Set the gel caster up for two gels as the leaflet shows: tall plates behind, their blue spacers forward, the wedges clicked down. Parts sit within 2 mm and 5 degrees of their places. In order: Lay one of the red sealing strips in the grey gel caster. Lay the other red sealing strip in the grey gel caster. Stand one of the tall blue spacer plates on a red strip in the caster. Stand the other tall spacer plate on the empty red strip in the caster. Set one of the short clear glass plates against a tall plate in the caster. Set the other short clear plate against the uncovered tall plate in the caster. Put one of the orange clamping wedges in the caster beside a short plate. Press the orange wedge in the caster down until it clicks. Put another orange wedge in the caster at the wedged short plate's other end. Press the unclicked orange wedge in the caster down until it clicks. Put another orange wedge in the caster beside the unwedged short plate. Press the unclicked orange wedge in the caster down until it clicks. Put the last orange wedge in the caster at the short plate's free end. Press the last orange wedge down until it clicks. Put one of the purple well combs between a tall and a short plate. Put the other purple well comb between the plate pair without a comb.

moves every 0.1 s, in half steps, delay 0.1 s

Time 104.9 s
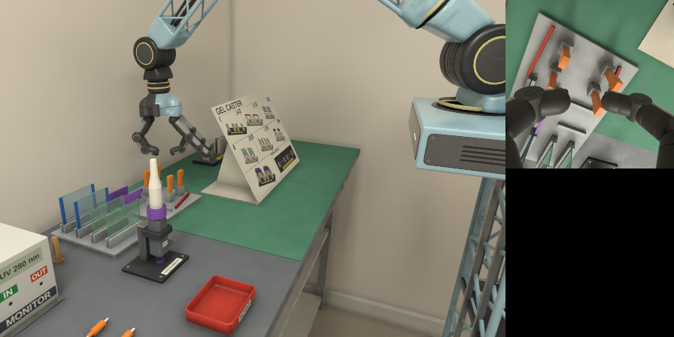C520 R440588507505600500600495502027t500470657i530620661m500521660r470620661e518448471

R446514548501494504500t500504500
R456516538501496504500t500504500
R474518525t500504500
R488520512t500505500
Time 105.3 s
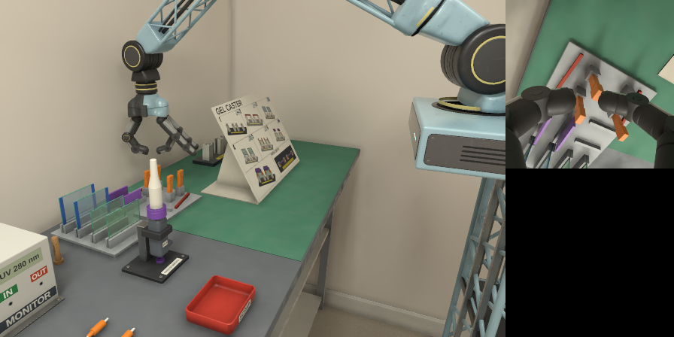C520 R430591515504600500600496506020t500475658i530620661m500519660r470620661e514456475

R496514503t500502498i500504497m500495498r500504497
Rt500501500i500505496m500500501r500505496
R500498500t500501500m500501500
hold
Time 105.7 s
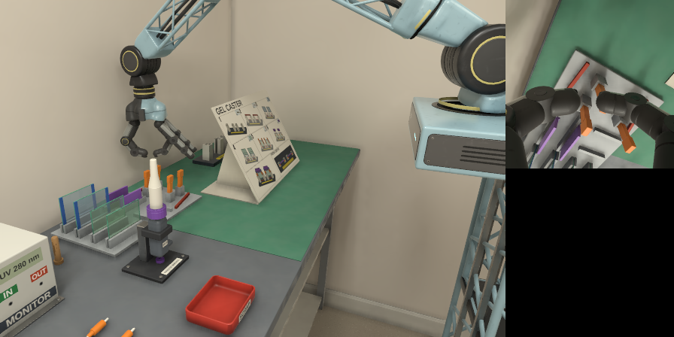C520 R429593517504600500600496506015t500478657i530623658m500517660r470623658e513459476

hold
R498508498498506500500
R497520494498510500500
R497542496498510500500
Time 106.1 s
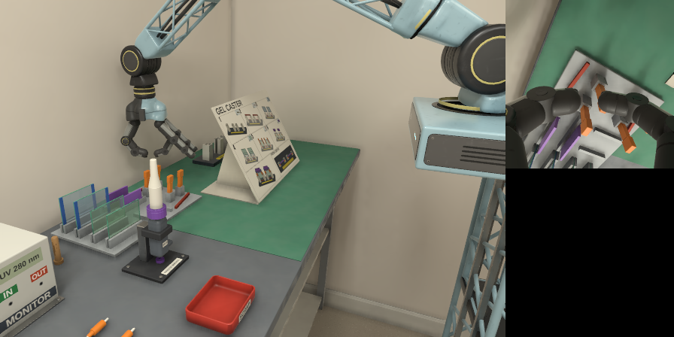C520 R428594517503600500600497505016t500479658i530623658m500519660r470623658e513459476

R497558496
R500570500
R498570500
R500562500
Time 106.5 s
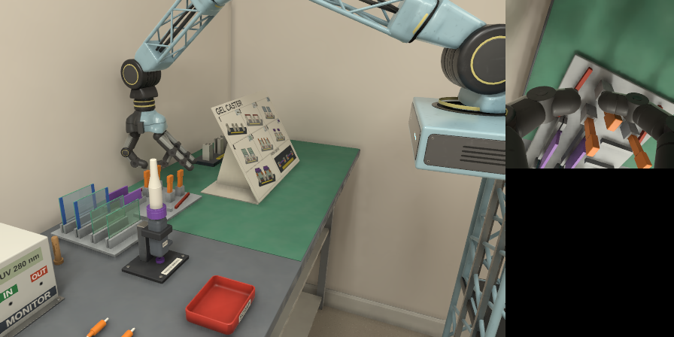C520 R428606516504600499600496500016t500479658i530623658m500519660r470623658e509468478

R500550500
R500538500
R502534500
R500520500
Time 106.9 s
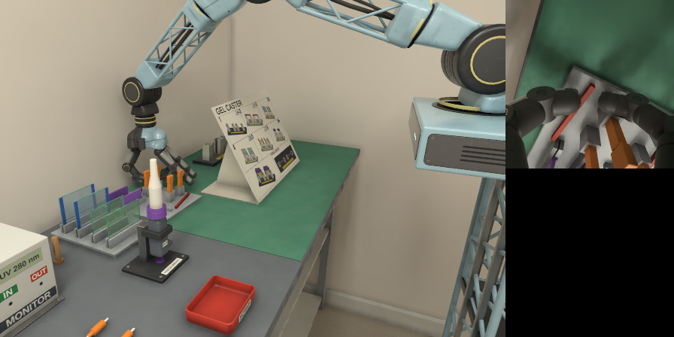C520 R428615516504600499600496500016t500479658i530623658m500519660r470623658e507473478

R500508500
hold
hold
hold
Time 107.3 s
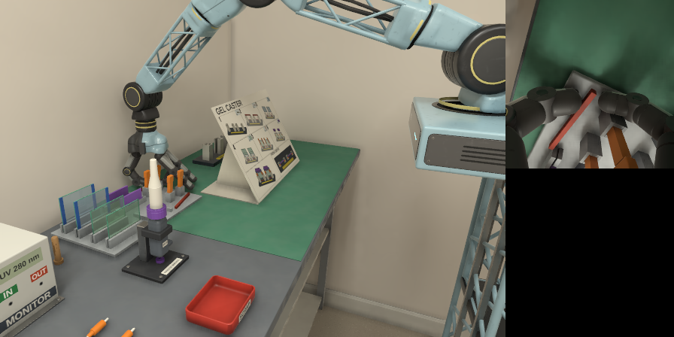C520 R428617516503600499600497500016t500480657i530623658m500519660r470623658e507475478

Rt500503500m500497500
Rt500504500m500495500
hold
Rt500504500m500495500
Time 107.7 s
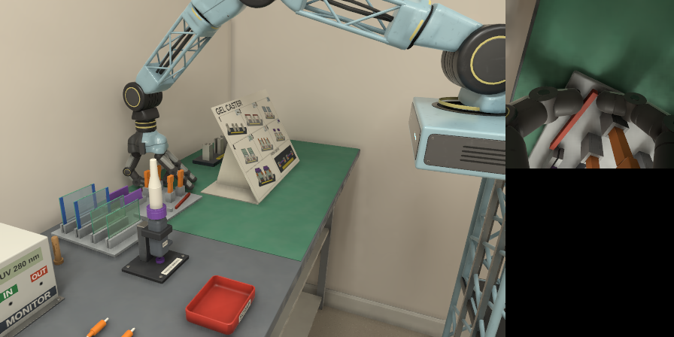C520 R428617516503600499600497500009t500482657i530623658m500515660r470623658e507475478

Rt500503501m500495500
Rt500503501m500501500
Rt500499500i500501499m500498499r500501499
Rt500501498i500498501m500494496r500498501
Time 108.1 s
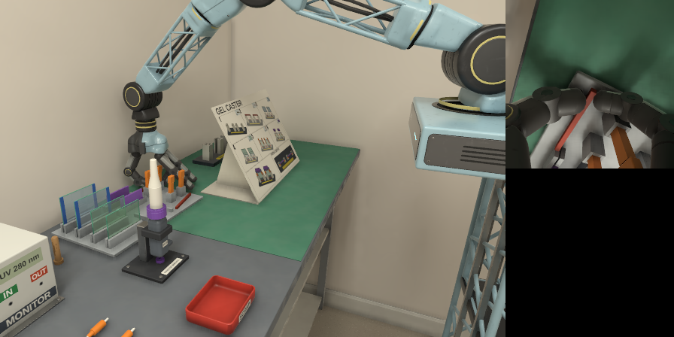C520 R428617516503600499600497500006t500484658i530623658m500514660r470623658e507475478

Rt500503497i500494505m500490494r500494505
Ri500491507m500491495r500491507
Rt500505498i500493505m500494498r500493505
Ri500495504r500495504
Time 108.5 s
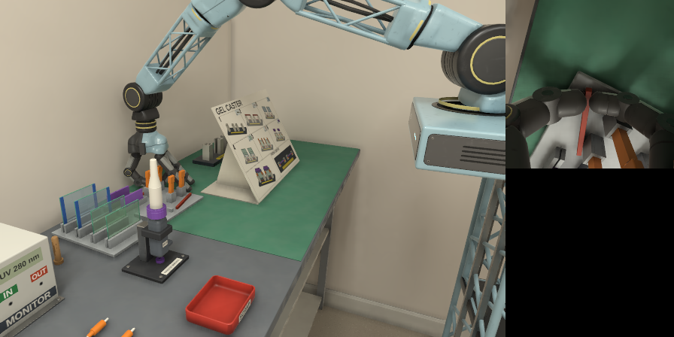C520 R428618516503600499600497500001t500485656i530611668m500509658r470613666e506475478

Ri500498501r500496503
Rt500505498m500493497r500496502
hold
Rt500506498i500496502
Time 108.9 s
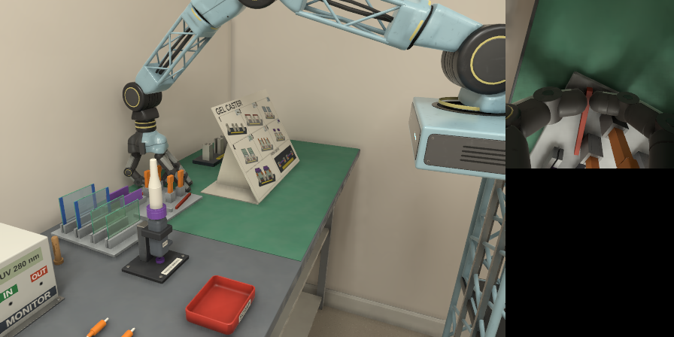C520 R428617516504600499600496501001t500485657i530608670m500510659r470610669e506475478

Ri500494503r500498502
Rt500506497i500494504m500492497
R500498500i500494503m500492496
R500490500
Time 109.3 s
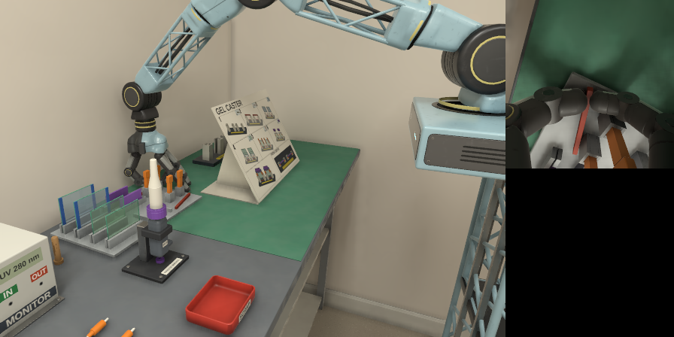C520 R428617516504600499600496500001t500485658i530603673m500510660r470610669e506475478

R500482500i500498501
R500476498i500497501r500497502
R500480500i500496501
R500488500
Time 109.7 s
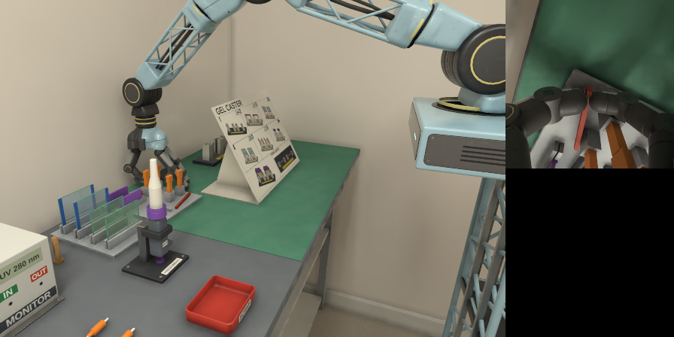C520 R428613516503600499600497500001t500485658i530598675m500509659r470607671e507472478

Rt500507496i500497501
hold
hold
R500482500500506500500
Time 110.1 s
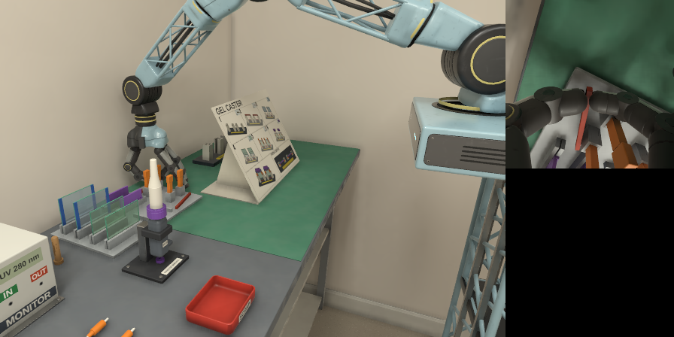C520 R428613516503600499600497500001t500485658i530595676m500509659r470607671e507472478

R500458500500510500500e510472498
R500424500500508500500e520450496
R503404504500504500500
R514402522
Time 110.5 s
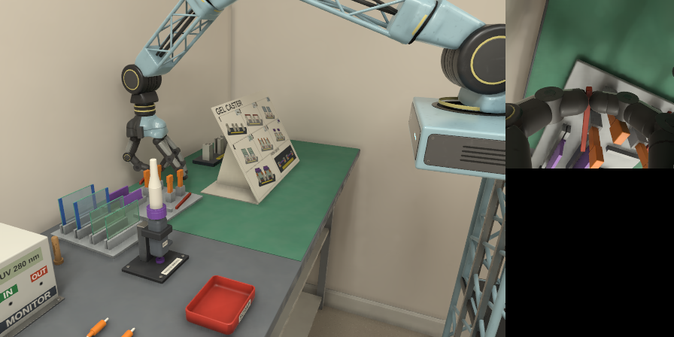C520 R428600516503600499600497495000t500486657i530595676m500509659r470607671e511463477

R527416546498502500500
R543452578498504500500
R552484598498506500500
R558504607498506500500
